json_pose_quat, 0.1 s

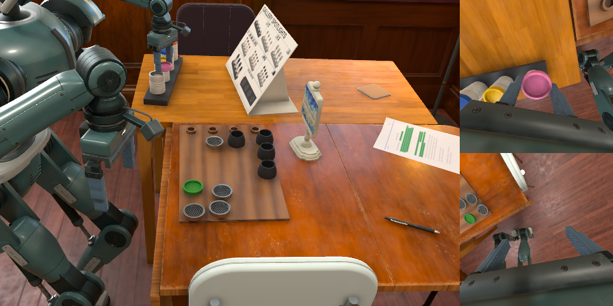R 400 -331 319, 1 0 -100, 0 -100 0, 110. L 206 508 142, 1 0 -100, -30 -95 0, 54. Base. Camera 693 -911 838, -13 80 -58, 98 20 5
{"right": {"position": [0.400, -0.331, 0.319], "rotation": [0.000, -1.000, 0.000, -0.005], "gripper": 0.110}, "left": {"position": [0.206, 0.508, 0.142], "rotation": [0.002, -0.988, 0.154, -0.004], "gripper": 0.054}, "base": [0.000, 0.000, 0.000]}

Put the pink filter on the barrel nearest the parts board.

{"right": {"position": [0.400, -0.330, 0.319]}, "left": {"position": [0.203, 0.510, 0.142], "gripper": 0.048}}
